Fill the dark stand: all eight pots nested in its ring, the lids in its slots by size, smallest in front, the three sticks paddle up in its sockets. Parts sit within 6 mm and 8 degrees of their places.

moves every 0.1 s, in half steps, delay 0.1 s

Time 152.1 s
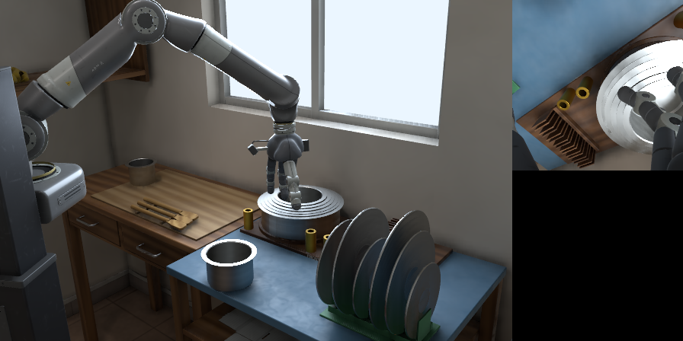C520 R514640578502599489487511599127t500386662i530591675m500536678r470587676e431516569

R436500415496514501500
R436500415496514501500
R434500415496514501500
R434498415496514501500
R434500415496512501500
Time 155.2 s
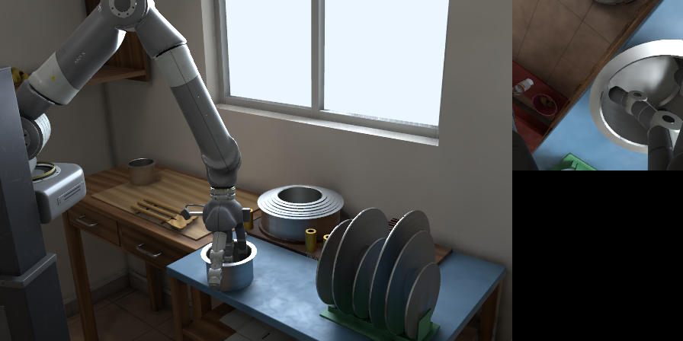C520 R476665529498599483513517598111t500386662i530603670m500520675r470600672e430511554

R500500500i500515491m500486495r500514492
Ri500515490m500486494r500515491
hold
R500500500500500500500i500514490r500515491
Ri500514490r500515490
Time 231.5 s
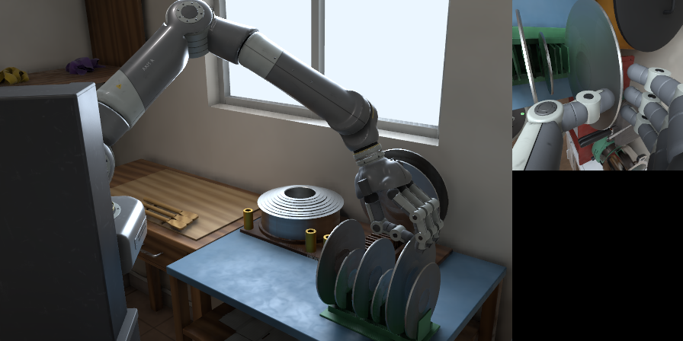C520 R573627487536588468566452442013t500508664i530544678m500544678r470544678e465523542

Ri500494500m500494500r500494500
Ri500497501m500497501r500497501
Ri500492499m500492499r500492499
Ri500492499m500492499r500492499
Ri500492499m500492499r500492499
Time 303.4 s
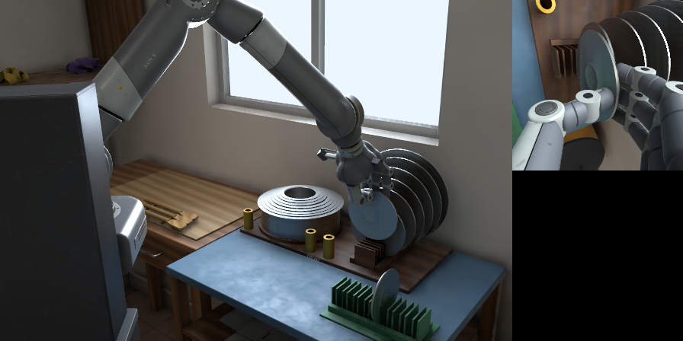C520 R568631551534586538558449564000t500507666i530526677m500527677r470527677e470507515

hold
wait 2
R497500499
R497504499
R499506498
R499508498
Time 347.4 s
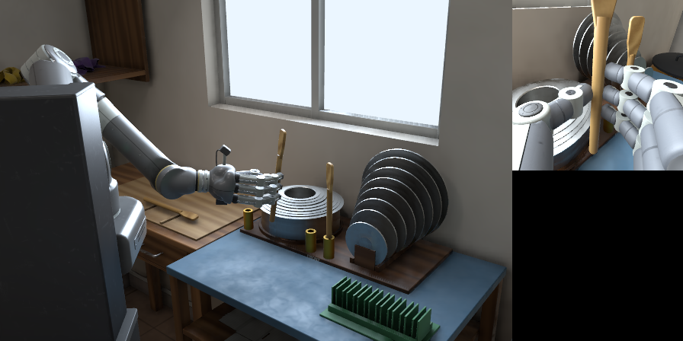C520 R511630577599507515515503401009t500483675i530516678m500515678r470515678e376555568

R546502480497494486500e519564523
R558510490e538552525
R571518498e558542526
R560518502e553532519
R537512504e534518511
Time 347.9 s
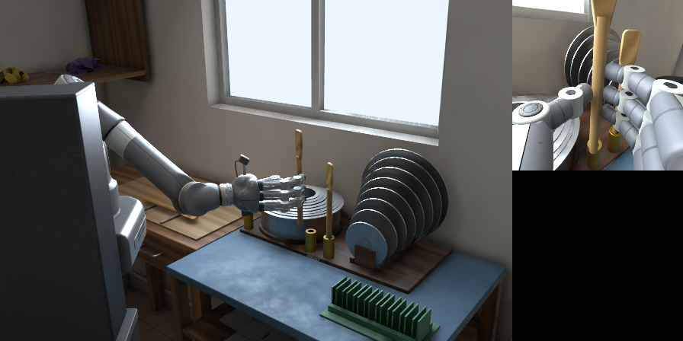C520 R528632574598499518518499402009t500483675i530516678m500515678r470515678e387569575

R516506503
R504502501
hold
hold
R500502500
R501508502498500501500
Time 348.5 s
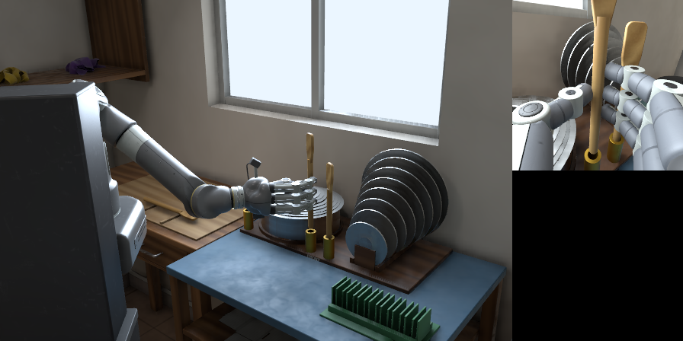C520 R531633574598499519519499402009t500483675i530516678m500515678r470515678e389570575

R501510502
R501510502
R500512500501500502500t500514495m500491497
R500520500
R499534498
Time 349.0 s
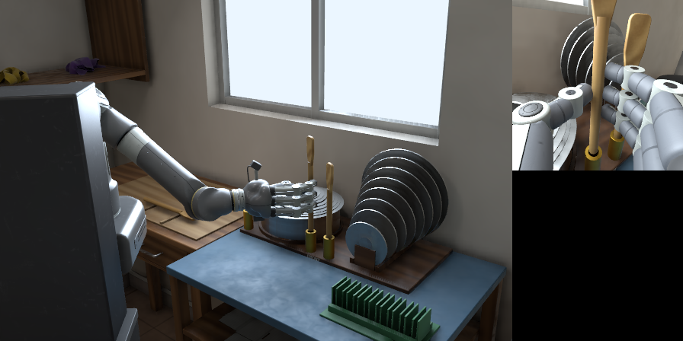C520 R531636574598500519519499402009t500482675i530515678m500515678r470515678e390572576

R500546500
R500550500
R499550498
R500538500
R500522500t500513495i500492497m500492497r500492497
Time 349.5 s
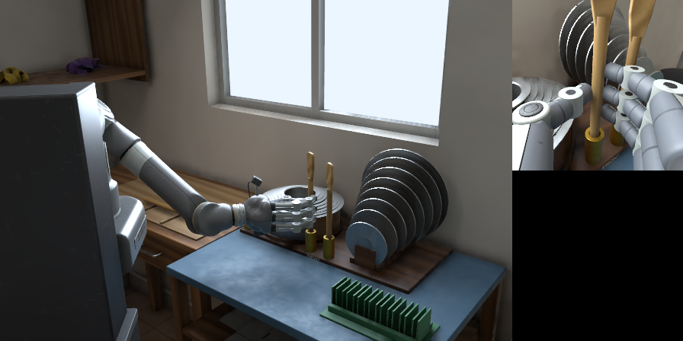C520 R531648574598500519519499402009t500482675i530515678m500515678r470515678e392582576

R500510500
hold
Rt500512495
hold
Rt500509497i500494498m500494498r500494498
Rt500503499i500498499m500498499r500498499
Rt500499500i500501500m500501500r500501500
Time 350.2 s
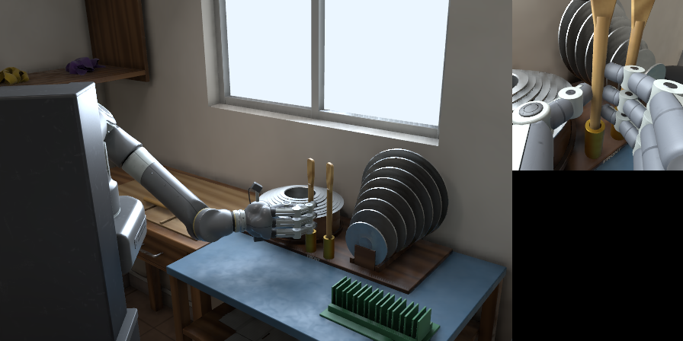C520 R531650574598500519519499402010t500482676i530516678m500515678r470515678e392583576

Rt500498500i500502500m500502500r500502500
Rt500497500i500503500m500503500r500503500
Rt500496500i500504500m500504500r500504500
Rt500492500i500507500m500508500r500508500
Rt500494500i500506500r500507500
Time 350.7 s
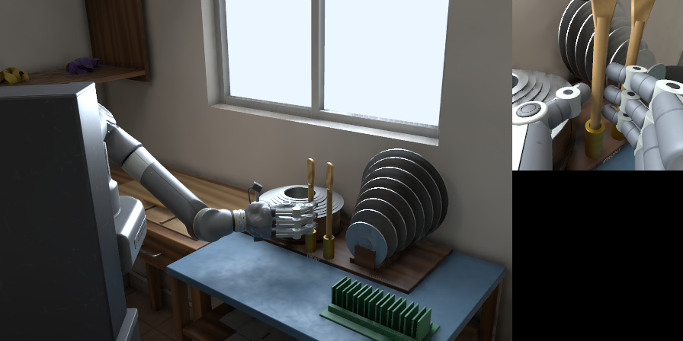C520 R531650574598500519519499402018t500478676i530520678m500519678r470519678e392583576

Ri500505500
Rt500498500
hold
hold
hold
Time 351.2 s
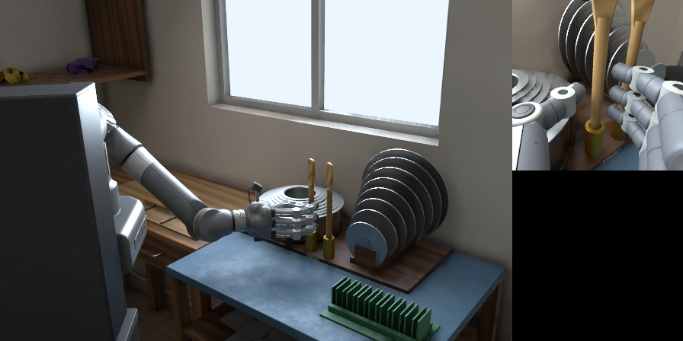C520 R531650574598500519519499402029t500472676i530526678m500525678r470525678e392583576

R487498498
R470496494
R445494490e465480491
R428492489
R425490497
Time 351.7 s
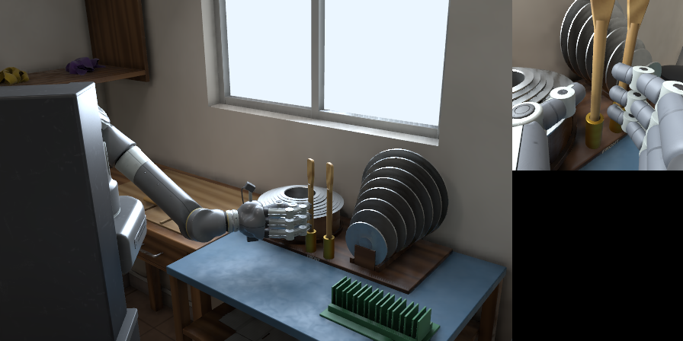C520 R522650573598501519519499402029t500472676i530526678m500525678r470525678e384579574

R431490508501502502500
R445490517503506509500
R454490527507508519500
R449490541507512527500
R438486554509514531500
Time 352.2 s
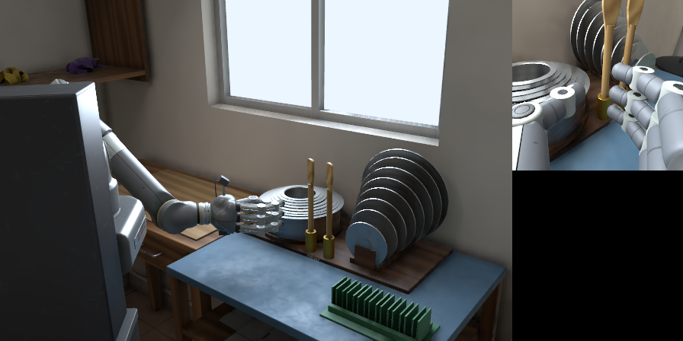C520 R506647577598510515514504401030t500472676i530526678m500525678r470525678e377559570

R433486562511514532500
R434488564511516532500
R434490564510516535500e546396467
R434492564510514535500e553410469
R435492561509514533500
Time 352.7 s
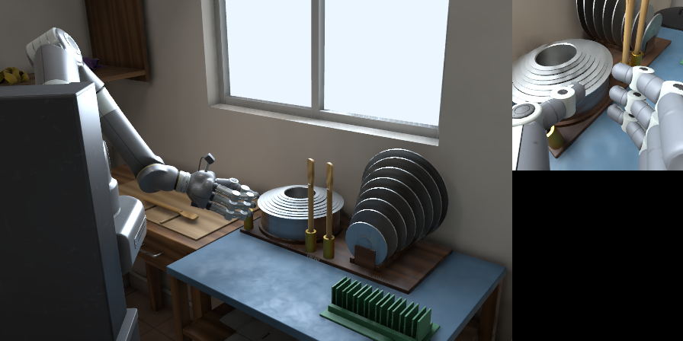C520 R487645593592539504498515401030t500472676i530526678m500525678r470525678e385530561

R435494561509514533500
R435496563510514535500
R437498561510516535500
R437500561510516535500
R437504561512514534500
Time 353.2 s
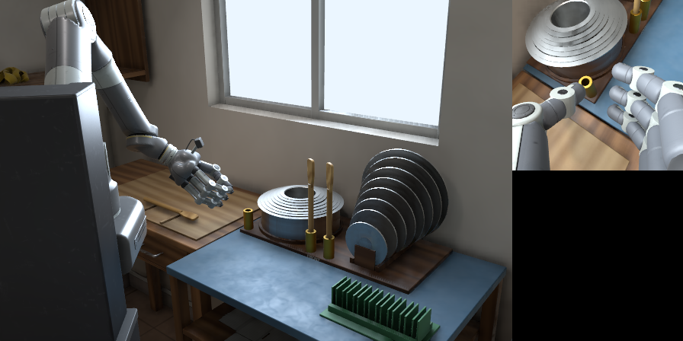C520 R468644609576565497478521405030t500472676i530526678m500525678r470525678e398519557

R438504560511514532500
R438506558509514533500
R438510558510514535500
R440512557510514535500
R440514557510514535500
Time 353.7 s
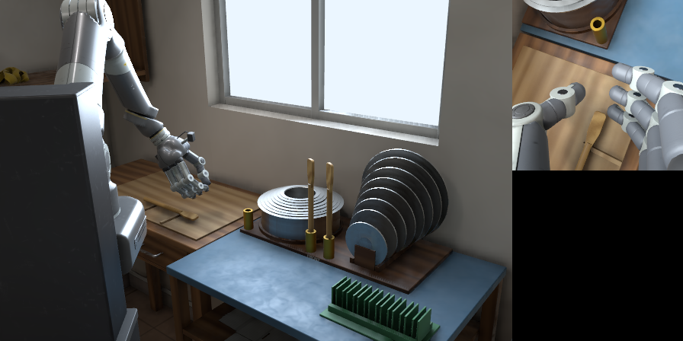C520 R450646626553585496460521411030t500472676i530526678m500525678r470525678e408519558

R440516557510516535500
R440518557512516534500
R442520557512514534500
R443520554510514535500
R446522551509514533500
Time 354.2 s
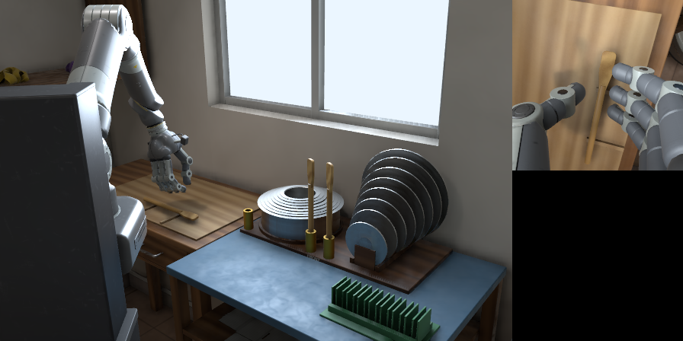C520 R430651643521598500441512420030t500472676i530526678m500525678r470525678e418525563

R460518537510512528500
R473518526509510525500
R475530524
R470542528502502506500
R469540526
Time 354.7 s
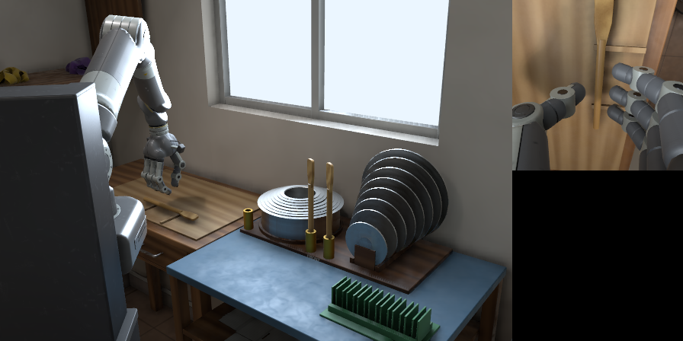C520 R421656651505600504434506425030t500472676i530526678m500525678r470525678e422534567

R482528515
R494514506
hold
R500500500
hold
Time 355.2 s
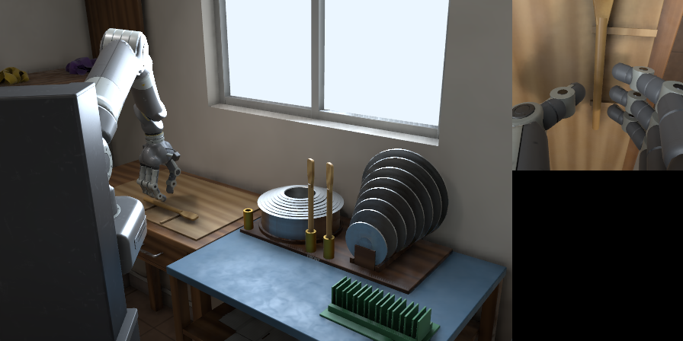C520 R418662654504600504434506425030t500472676i530526678m500525678r470525678e421537569

R502500499
hold
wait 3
R500508500t500505500i500495500m500495500r500495500
R500520500
R500534500t500501500i500500501m500499500r500499500
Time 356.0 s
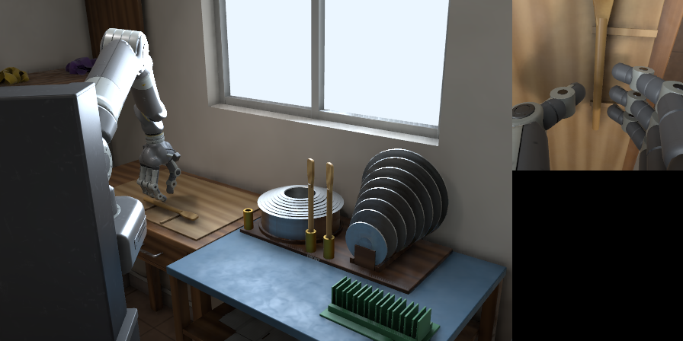C520 R418663654504600505434506425026t500474676i530524678m500523678r470523678e421539570

R500542500t500505498i500498499m500497499r500497499
R500542500t500501500i500498500m500499500r500499500
R500534500t500501500i500498500
R500524500
R500514500
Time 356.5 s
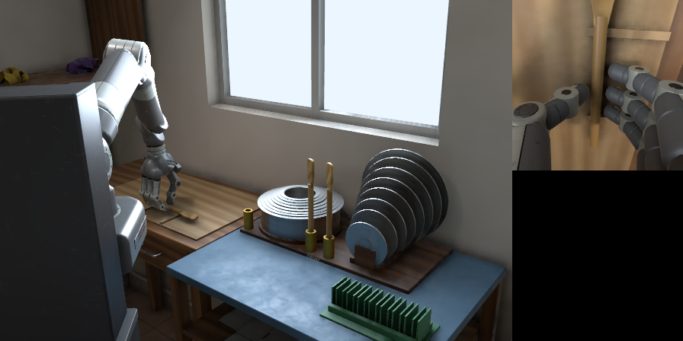C520 R418673654504600504434506425020t500477676i530521678m500521678r470521678e421545572

hold
hold
Rt500504500i500496500m500496500r500496500
Ri500495500m500495500r500495500
Rt500504500i500495500m500495500r500495500
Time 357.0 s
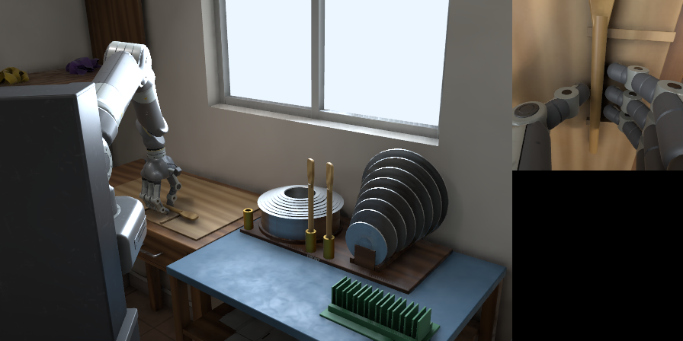C520 R418674654504600504434506425015t500479676i530518678m500518678r470518678e421545572

Rt500504500i500495500m500496500r500496500
Rt500503499i500498499m500498499r500498499
Rt500510496i500496498m500495498r500495498
Rt500516493i500493497m500492497r500492497
Rt500516493i500492497m500492497r500492497
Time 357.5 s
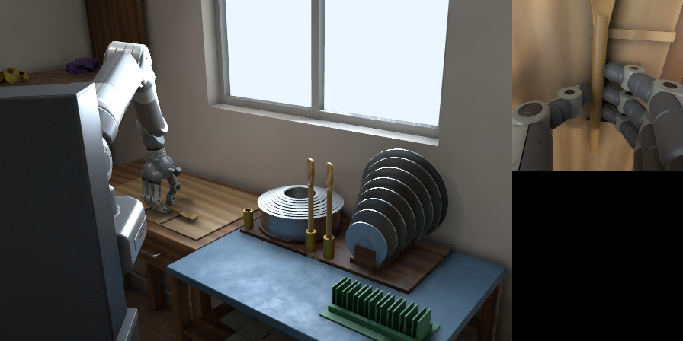C520 R418674654504600504434506425010t500482675i530516678m500515678r470515678e421545572

Rt500516493i500490496m500491496r500490496
Rt500516493m500490496
hold
R500498500t500517493
R500486500
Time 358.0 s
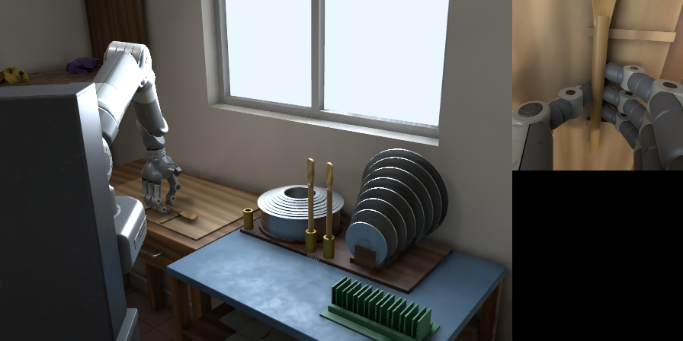C520 R418674654504600505434506425009t500483675i530515678m500515678r470515678e421545572

R502470499
R504444499
R507422495
R516420486499500498500
R526432478499498496500
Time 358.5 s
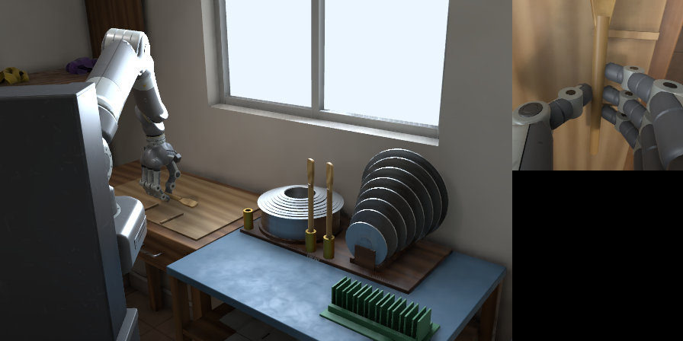C520 R420658653505600505434507425009t500483675i530515678m500515678r470515678e422534567

R522456479495494487500
R516478486494488477500
R512488487492486471500
R519486483493484469500
R527484475494484466500
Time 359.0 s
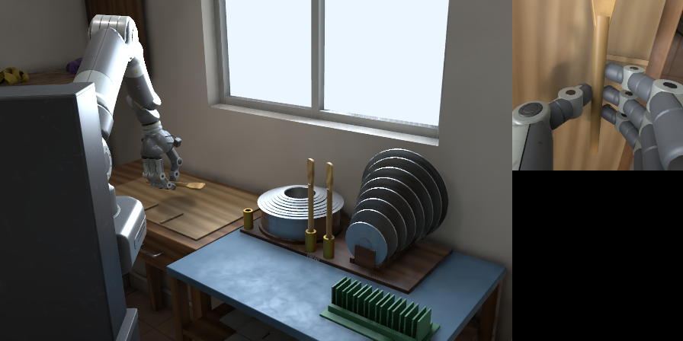C520 R426651648524597502445515418009t500483675i530515678m500515678r470515678e414528565

R532482472494484466500
R534482469492484467500
R537484468492484467500
R537486468492484467500
R535484468494484466500
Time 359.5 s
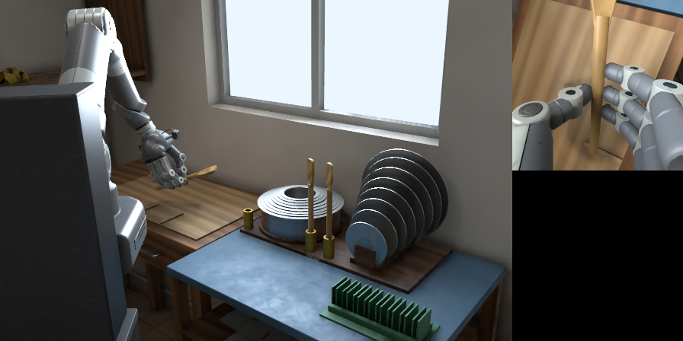C520 R436646639552585503464524410009t500483675i530515678m500515678r470515678e402524561

R535482468494484466500
R537484466492484467500e445498488
R537486466492484467500e445502490
R537486468494484466500
R537486468494484466500
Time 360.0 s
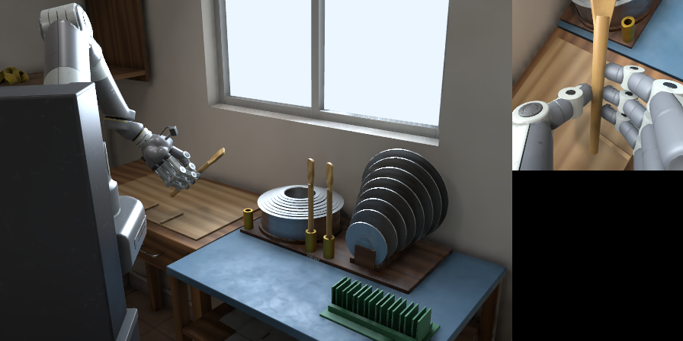C520 R447641631574566509487527405009t500483675i530515678m500515678r470515678e389523558

R537486466492484467500
R537486466492484467500
R537484468494484466500
R539484467494484466500
R539486467494484466500
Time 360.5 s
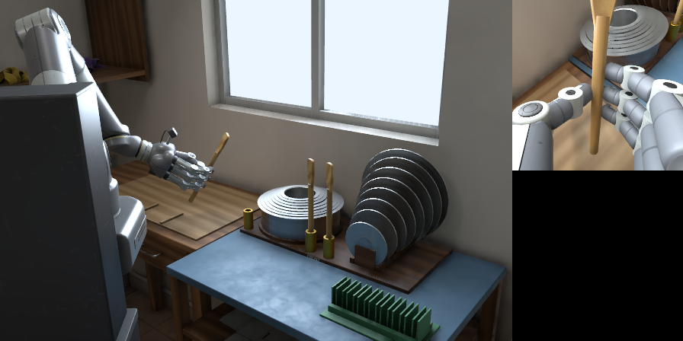C520 R458636622589541518510521403009t500483675i530515678m500515678r470515678e376527555

R539486467494484466500
R539486465492484467500
R539486465492484467500
R537486468495484468500
R533490473495484468500
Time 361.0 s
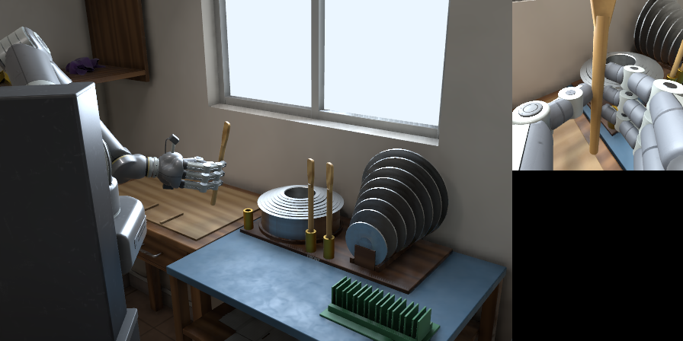C520 R469631613594515531530509405009t500483675i530515678m500515678r470515678e363539555

R527494480494484470500
R527496486496488476500
R535498490498494484500
R551508501499496492500
R565516509
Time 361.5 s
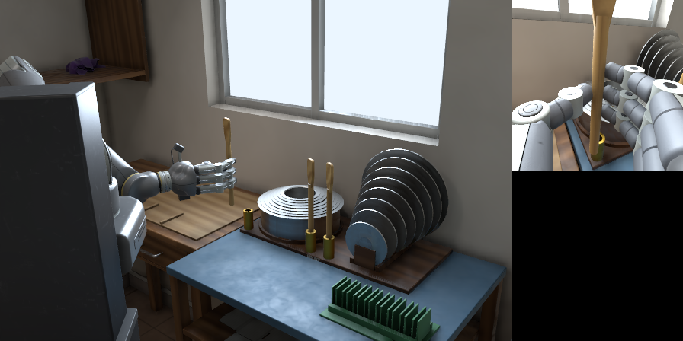C520 R479630610592498540540499408009t500483675i530515678m500515678r470515678e359554559

R555518512
R534512511
R515504505
hold
hold
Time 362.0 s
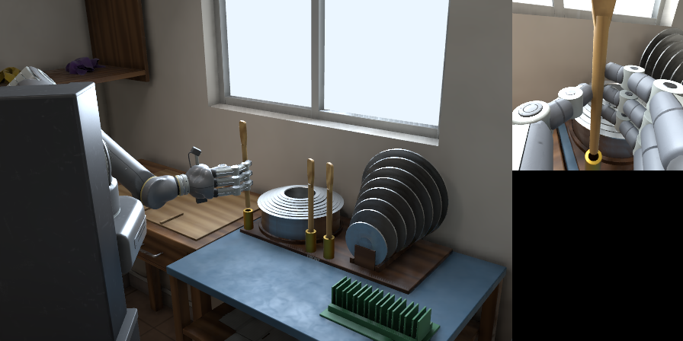C520 R487633613592498540540499408009t500483675i530515678m500515678r470515678e364559563

hold
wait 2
R500504500
R501508502499500503500
R501508502
R502508499501500502500
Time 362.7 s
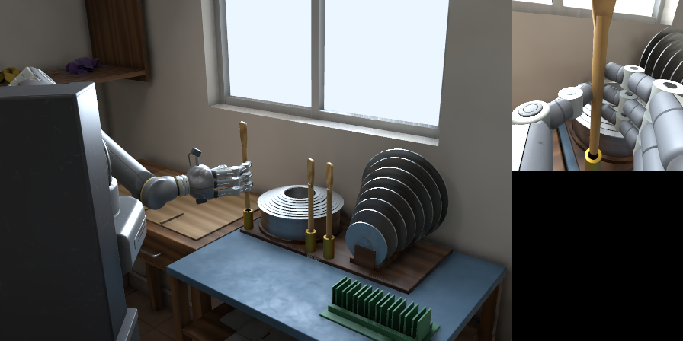C520 R487634613592499540540499408009t500483675i530515678m500515678r470515678e364559564

R502514499
R500522500e509510507
R500534500e512520511
R500544500e503534509
R500550500
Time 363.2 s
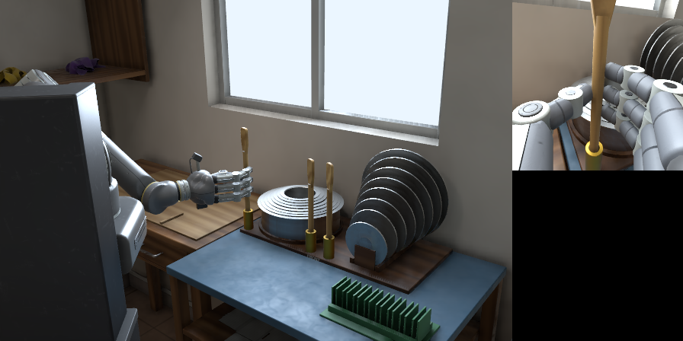C520 R487641613592499540540500408009t500483675i530515678m500515678r470515678e366565566

R498552501
R500540500
R502520499
R500508500
hold
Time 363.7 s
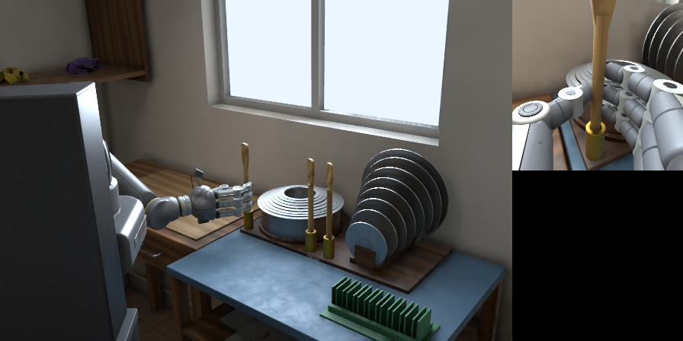C520 R487650613592499540540500408009t500483675i530515678m500515678r470515678e367572567

hold
hold
Rt500508497i500495498m500495498r500495498
Rt500499500i500499500m500499500r500499500
Rt500499500i500502500m500502500r500502500
Rt500498500i500503500m500503500r500503500
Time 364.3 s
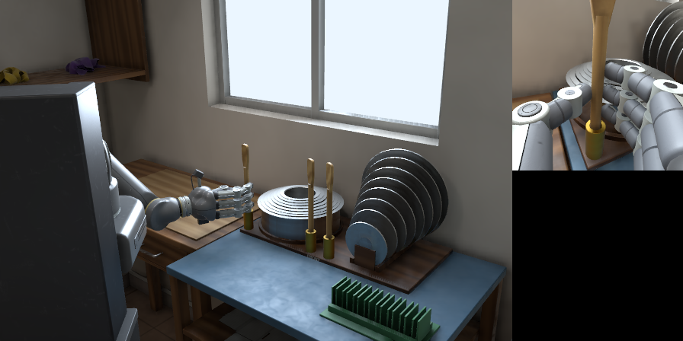C520 R487651613592499540540500408012t500481675i530516678m500516678r470516678e367572567

Rt500497500i500504500m500504500r500504500
Rt500492500i500508500m500508500r500508500
Rt500493500
hold
hold
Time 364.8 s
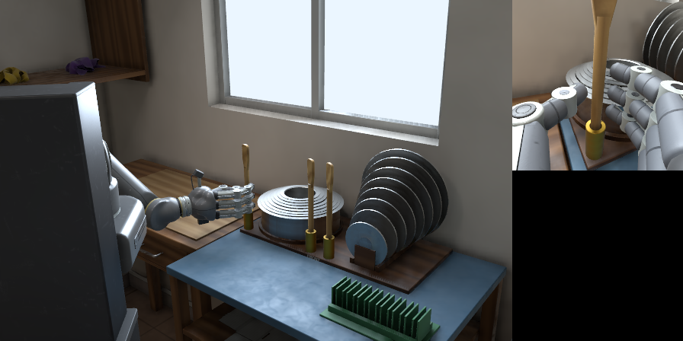C520 R487651613592499540540500408027t500474675i530524678m500524678r470524678e367572567

Ri500501500m500501500r500501500
hold
hold
hold
hold
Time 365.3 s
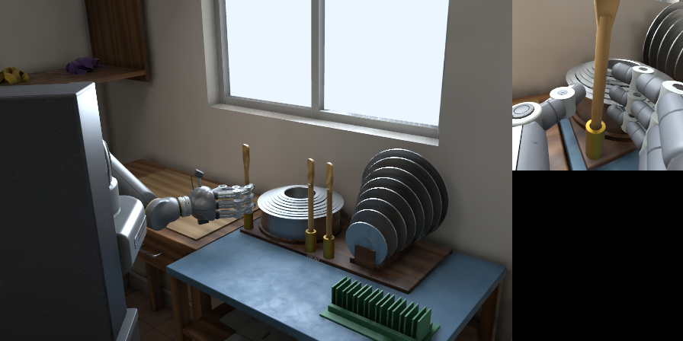C520 R487651613592499540540500408029t500473675i530525678m500525678r470525678e367572567

hold
hold
hold
hold
hold
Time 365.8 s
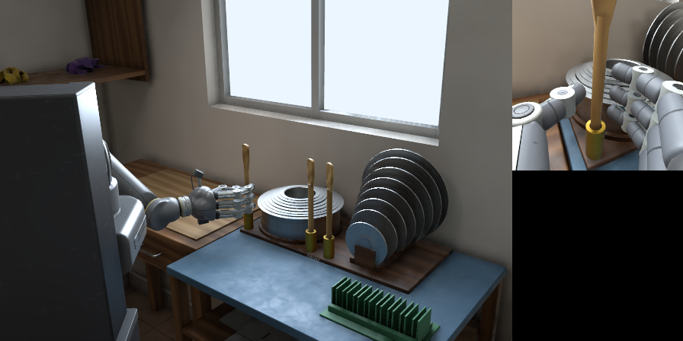C520 R487651613592499540540500408029t500473675i530525678m500525678r470525678e367572567

R490498495t500496500i500504500m500504500r500504500
R477496489t500487500i500512500m500512500r500512500
R455494482t500480500i500520500m500520500r500520500
R439492473t500475500i500525500m500525500r500525500
R435484466t500472500i500527500m500527500r500527500
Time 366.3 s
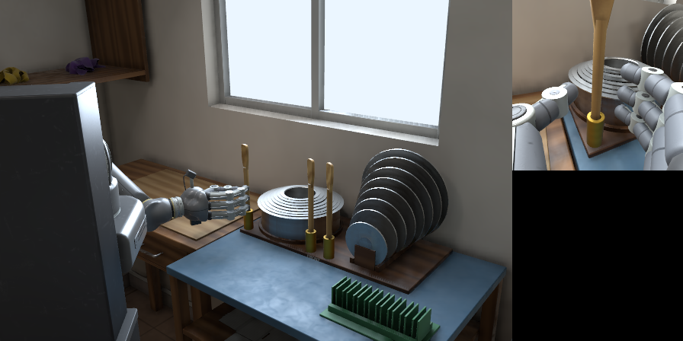C520 R478649609591500540540500409065t500456676i530544678m500544678r470544678e361569563

R435476461500502500500t500474500i500527500m500527500r500527500e463456468
R440458457t500471500i500522500m500522500r500522500
R447444453t500471500i500524500m500524500r500524500
R454440453t500478500i500518500m500518500r500518500
R464444458t500488500
